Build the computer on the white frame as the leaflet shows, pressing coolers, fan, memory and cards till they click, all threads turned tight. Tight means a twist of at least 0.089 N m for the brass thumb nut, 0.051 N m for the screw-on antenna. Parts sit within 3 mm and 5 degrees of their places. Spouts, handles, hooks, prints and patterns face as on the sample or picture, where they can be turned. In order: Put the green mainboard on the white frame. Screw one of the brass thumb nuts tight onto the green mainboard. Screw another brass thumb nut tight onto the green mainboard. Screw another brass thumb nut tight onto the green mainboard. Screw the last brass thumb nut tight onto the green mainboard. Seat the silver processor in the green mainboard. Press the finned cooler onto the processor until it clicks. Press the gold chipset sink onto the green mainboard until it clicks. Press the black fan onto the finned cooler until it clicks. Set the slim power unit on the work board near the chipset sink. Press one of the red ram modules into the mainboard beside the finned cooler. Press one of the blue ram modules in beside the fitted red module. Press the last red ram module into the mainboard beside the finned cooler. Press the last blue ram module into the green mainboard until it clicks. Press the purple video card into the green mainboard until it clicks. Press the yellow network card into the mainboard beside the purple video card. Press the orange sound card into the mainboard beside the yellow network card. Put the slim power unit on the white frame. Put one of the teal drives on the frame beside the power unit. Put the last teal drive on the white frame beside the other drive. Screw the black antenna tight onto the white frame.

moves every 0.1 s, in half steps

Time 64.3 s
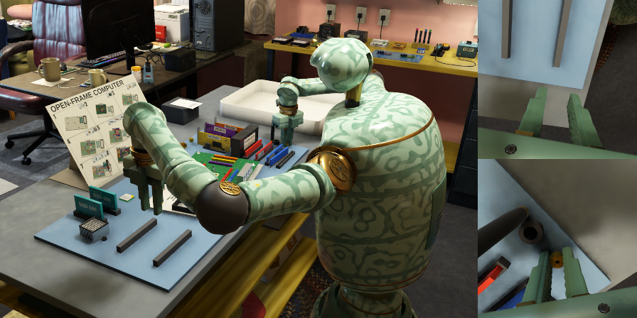C526 R545686668500600500585500553015e614626672 L450647488500600500585500448026e488611433

R497476502
R496446500
R490430490
R480434472500498500500
R462452444500494500500
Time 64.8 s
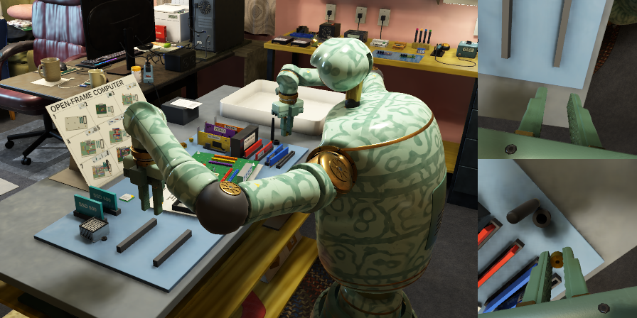C526 R543673665499600501584500554015e612623672 L450647488500600500585500448026e488611433

R447472417499492498500e455474505
R436486398499490498500
R430494388498490501500
R427502382498490501500
R428508384498490501500
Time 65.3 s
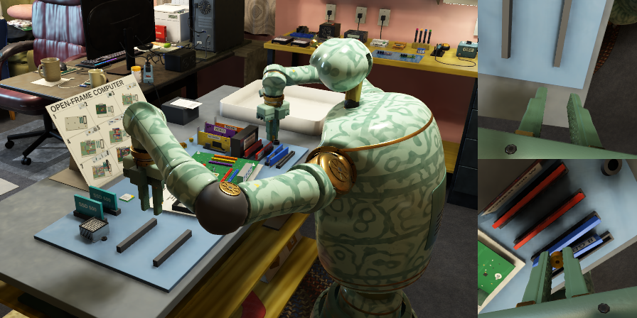C526 R527668638500600501579499561015e588619672 L450647488500600500585500448026e488611433

R432516391498490501500
R439524403498490501500
R454530430
R469536458498496501500
R485530481
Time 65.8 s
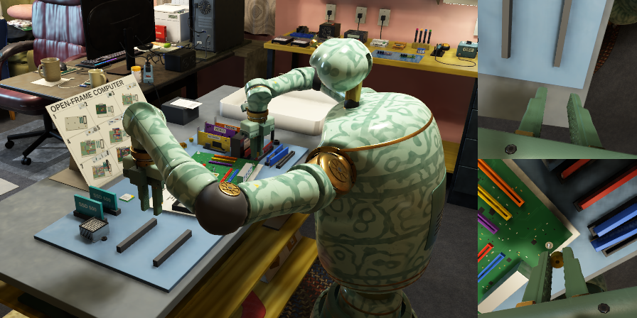C526 R514674616500600501575499566015e566621665 L450647488500600500585500448026e488611433

R493520495
hold
hold
hold
R495506503
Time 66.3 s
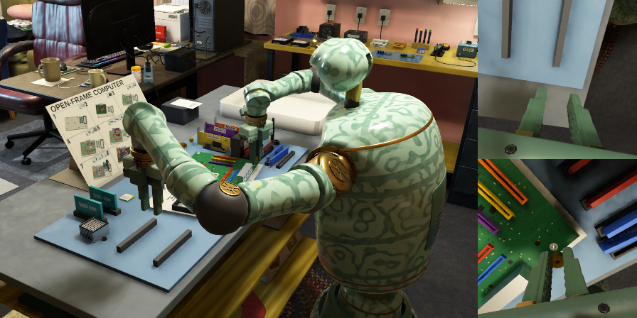C526 R514676615500600500575500566015e565622665 L450647488500600500585500448026e488611433

R492510502498500501500
R489512501
R490512503498502501500
R494510501
R496510500
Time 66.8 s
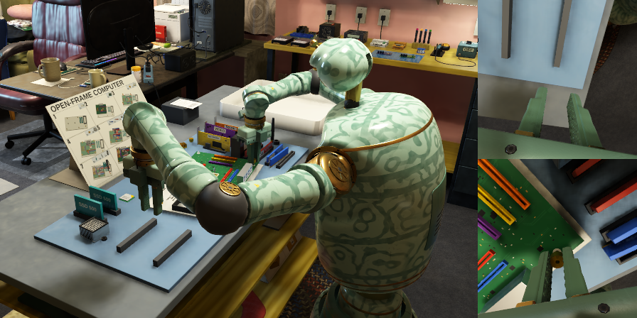C526 R512678616499600499575501566015e565624665 L450647488500600500585500448026e488611433

R497514499
R498516501
R497514502
R498512501
hold
L497504502
